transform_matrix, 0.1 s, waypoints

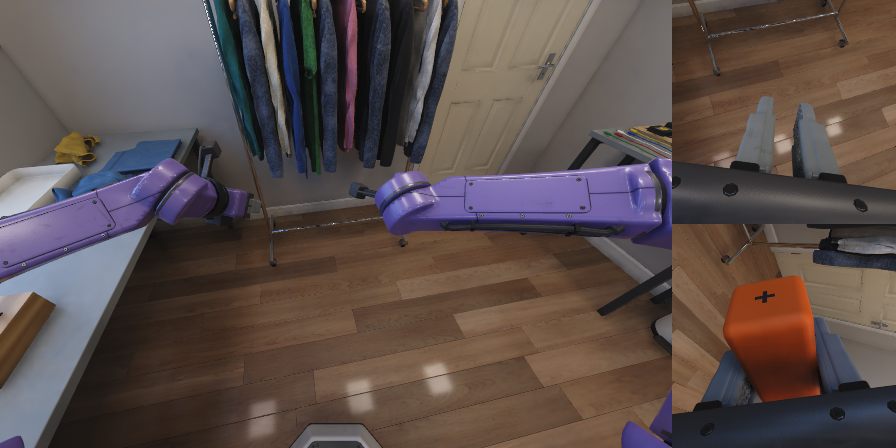R 558 -156 266, 79 -26 -56, 57 -1 82, 46. L 552 195 244, 68 -19 -71, -26 -96 0, 20. Base. Head 0 45. Camera 132 -1 605, 71 0 -71, 0 -100 0
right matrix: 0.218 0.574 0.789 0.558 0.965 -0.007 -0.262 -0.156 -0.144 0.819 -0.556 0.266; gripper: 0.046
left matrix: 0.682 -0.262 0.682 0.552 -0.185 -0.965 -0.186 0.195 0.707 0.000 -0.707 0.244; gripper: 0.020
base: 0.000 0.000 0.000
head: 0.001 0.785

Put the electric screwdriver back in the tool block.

right matrix: 0.210 0.573 0.792 0.558 0.966 0.001 -0.257 -0.156 -0.148 0.820 -0.553 0.266; gripper: 0.036
left matrix: 0.683 -0.263 0.682 0.552 -0.185 -0.965 -0.187 0.196 0.707 0.002 -0.707 0.244
base: 0.039 0.002 0.114
head: -0.005 0.787
